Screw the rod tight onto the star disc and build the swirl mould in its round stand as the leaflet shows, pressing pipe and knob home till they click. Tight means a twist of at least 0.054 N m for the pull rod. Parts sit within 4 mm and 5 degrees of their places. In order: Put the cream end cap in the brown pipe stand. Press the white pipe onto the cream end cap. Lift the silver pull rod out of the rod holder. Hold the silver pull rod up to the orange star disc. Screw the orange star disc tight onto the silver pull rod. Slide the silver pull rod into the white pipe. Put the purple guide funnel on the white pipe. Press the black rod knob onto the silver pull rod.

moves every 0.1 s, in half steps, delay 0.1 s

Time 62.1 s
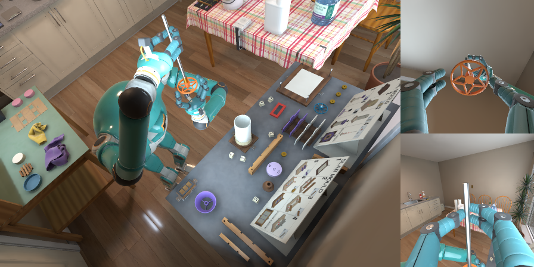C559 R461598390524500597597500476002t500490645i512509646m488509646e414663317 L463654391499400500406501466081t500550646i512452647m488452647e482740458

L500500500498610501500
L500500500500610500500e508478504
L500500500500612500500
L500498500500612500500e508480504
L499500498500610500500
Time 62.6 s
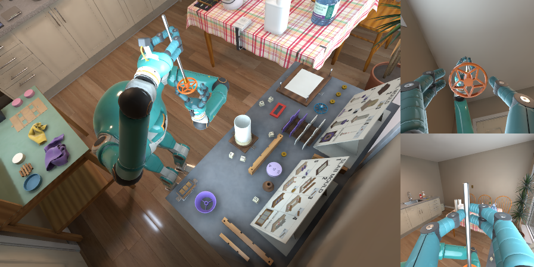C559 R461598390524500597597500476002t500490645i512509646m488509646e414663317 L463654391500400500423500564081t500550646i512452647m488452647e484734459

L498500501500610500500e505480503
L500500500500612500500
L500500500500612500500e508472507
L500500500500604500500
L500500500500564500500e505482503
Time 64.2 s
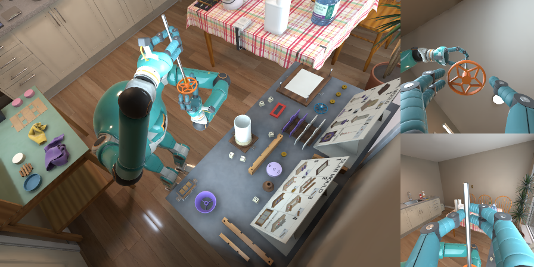C559 R461598390524500597597500476002t500490645i512509646m488509646e414663317 L462654391500400500524500597080t500549646i512452647m488452647e486728459

Lt500494500i500505500
Lm500504500
Li500505500m500505500
Li500505500m500505500
Lt500498500i500505500m500505500
Lt500501500i500499500m500505500
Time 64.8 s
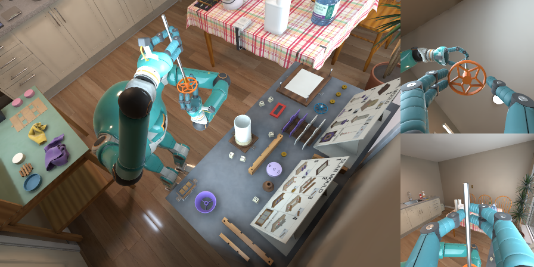C559 R461598390524500597597500476002t500490645i512509646m488509646e414663317 L462654391500400500524500597069t500545646i512459647m488458647e486728459

Lt500499500i500500499m500500499
L500500500500492500500m500499500
L500500500500454500500i500501500
L500500500500412500500e497510500
L500500500500392500500m500501500
L500498500500390500500e497512500
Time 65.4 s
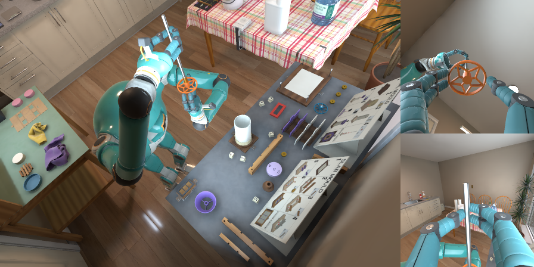C559 R461598390524500597597500476002t500490645i512509646m488509646e414663317 L462654391500400500470500595070t500545646i512458647m488457647e485730459

L500500500500388500500
L500500500500388500500e496514498
L500500500500388500500
L500498500500388500500e495516497
L500500500500388500500
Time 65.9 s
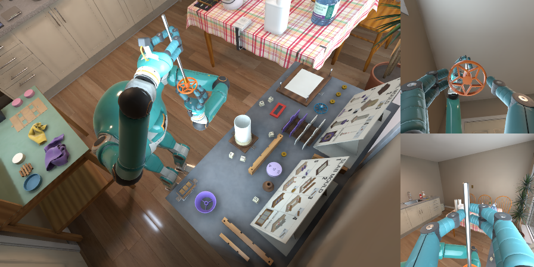C559 R461598390524500597597500476002t500490645i512509646m488509646e414663317 L462654391500400500405500533070t500545646i512458647m488458647e484734458

L500500500500388500500e495516497
L500500500500390500500
L500498500500390500500e493518495
L500500500500388500500
L500500500500388500500e491520495
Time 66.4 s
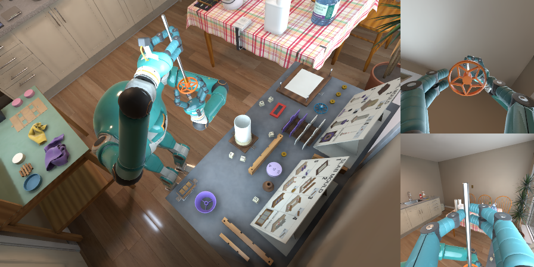C559 R461598390524500597597500476002t500490645i512509646m488509646e414663317 L462654390500400500424500435070t500545646i512458647m488458647e482740457

Rt500528484i500477488 L500500500500388500500
L501498502500388500500e489522493
L500500500500388500500
L500500500500388500500e487524493
L500500500500390500500
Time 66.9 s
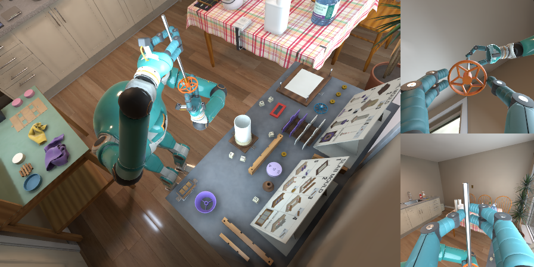C559 R461598390524500597597500476002t500489645i512509646m488509646e414663317 L462654391500400500518500402070t500545646i512458647m488458647e478746455

L500500500500390500500e484526490
L500500500500388500500
L500500500500388500500e480530488
L500500500500390500500
L500500500500388500500e475530484
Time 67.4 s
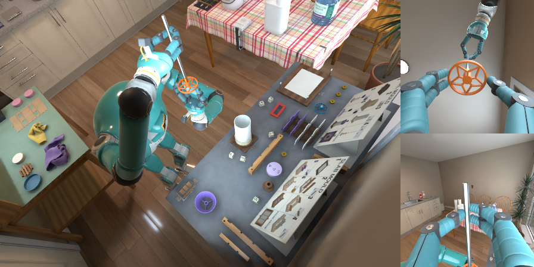C559 R461598390524500597597500476002t500489645i512509646m488509646e414663317 L462654390499400500597499475070t500545646i512458647m488458647e473754451

L501500502500388500500
L501500502500390500500e469532481
L500500500501390502500
L500500500500388500500e464532475
L498500501500388500500e453534466
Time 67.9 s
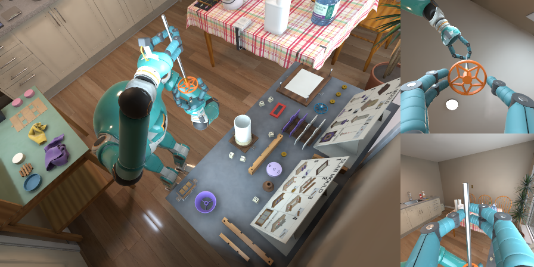C559 R461598390524500597597500476002t500489645i512509646m488509646e414663317 L462654391500400500578500563070t500545646i512458647m488458647e464763445

L500500500500398500500e431542452
L500500500500436500500
L502500499500476500500
hold
hold
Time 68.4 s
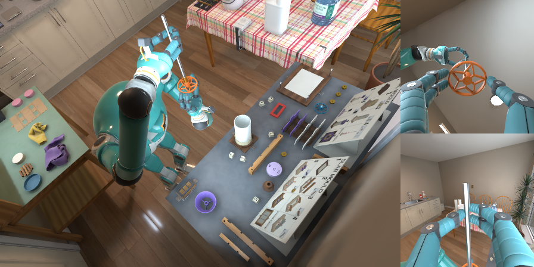C559 R461598390524500597597500476002t500489645i512509646m488509646e414663317 L462654391499400500528500596069t500545646i512458647m488458647e455769439

Lt500498500i500502500m500502500
L499500498500500500500t500497500m500503500
L500500500500492500500i500503500e483508488
L500500500500482500500t500497500e472512481
L500500500500478500500e471512480
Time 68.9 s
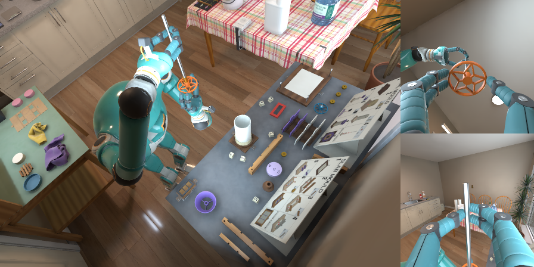C559 R461598390524500597597500476002t500489645i512509646m488509646e414663317 L462654391499400500520500598068t500544646i512459647m488458647e452770437

L500500500500480500500t500496500m500503500
hold
L500500500500496500500
L500500500
hold
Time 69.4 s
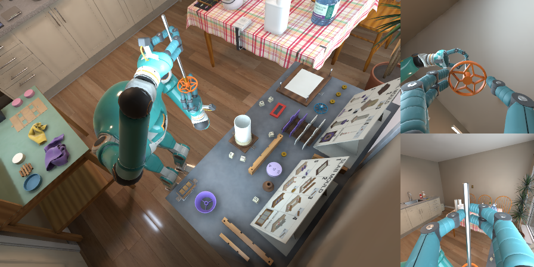C559 R461598390524500597597500476002t500490645i512509646m488509646e414663317 L462654391499400500513500599068t500544646i512459647m488458647e449771435

Lt500498500m500502500
Lt500499500i500501500m500501500
Lt500501500i500499500m500499500
Lt500502500i500497500m500498500
Lt500504500i500496500m500496500
Lt500505500i500495500m500495500
Lt500506500i500492500m500492500
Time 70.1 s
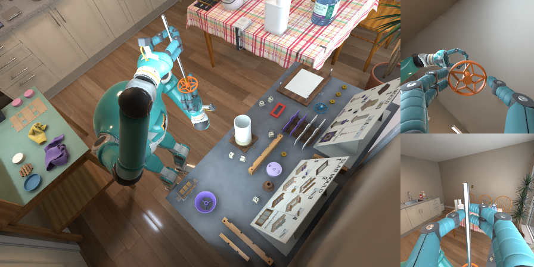C559 R461598390524500597597500476002t500489645i512509646m488509646e414663317 L462654391499400500512500599073t500547646i512456647m488456647e449771435

Lm500494500
hold
hold
hold
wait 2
L500526500e474518503
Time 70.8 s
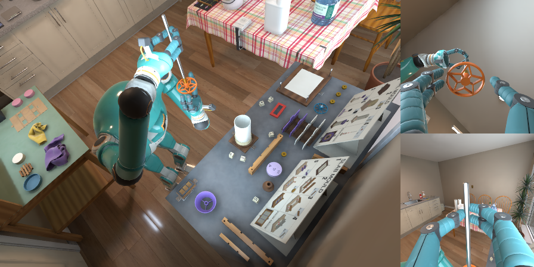C559 R461598390524500597597500476002t500489645i512509646m488509646e414663317 L462654391499400500512500599085t500552646i512449647m488449647e449771435

L501554502e460534514
L501572504505500491500e481534543
L500576510512500480500e517524576
L502566519516500469500e551506603
R503504500 L501554527520500461500e571484612
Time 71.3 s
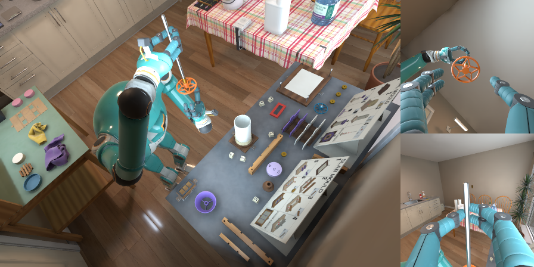C559 R461598390524500597597500476002t500489645i512509646m488509646e414663317 L462671393486401492512490599085t500552646i512449647m488449647e449778450

R510520500 L499544534523500459500e573468618
R521542501 L498544540525500455500
R535570503 L498540545526500452500
R548590503 L497540551527500450500
R552600502 L495540555530500448500
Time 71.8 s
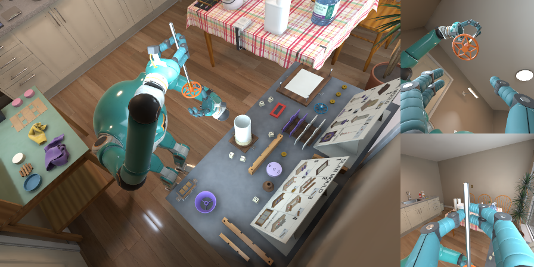C559 R469612390524500597597500476002t500489645i512509646m488509646e417674312 L460683403448420470502464593085t500552646i512449647m488449647e466765482

R551600503 L493542559531500442500
R550602501e516568485 L491544566533500438500e526400604
R551602500e513566487 L492546570536500433500e518390600
R551600500e513564494 L497552577540500428500e508382591
R552602502e516564500 L502558580543502422500e498380578
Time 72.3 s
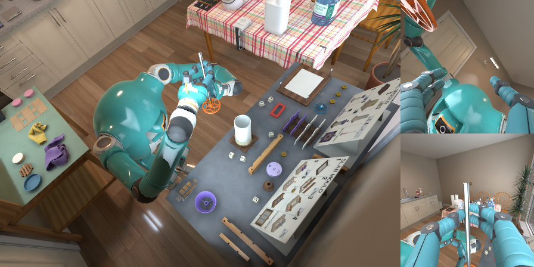C559 R481637391524500597597500476002t500489645i512509646m488509645e422693308 L458696419418468452476443579085t500552646i512449647m488449647e472738510

R551600503e514562504 L514560576546502420500e495386558
R551602503 L529560566545500421500e494392538
R551602500 L539556553540502428500e496412521
R551602500 L546550542536502433500
R550602501 L547544534536500439500
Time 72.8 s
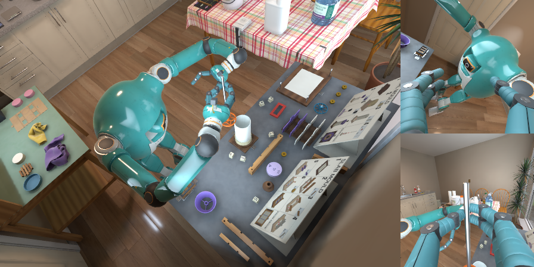C559 R495664391524499597597500476002t500489645i512509646m488509645e425710311 L465714437423547456436447555085t500552646i512449647m488449647e470713520

R547598501t500529482m500475485 L549540530534500440500
R537580501498500501500 L547540527534500443500
R524558501 L547540524532500444500e500466497
R510532500 L545540525531500445500e492460506
L544540526531502445500e492468506
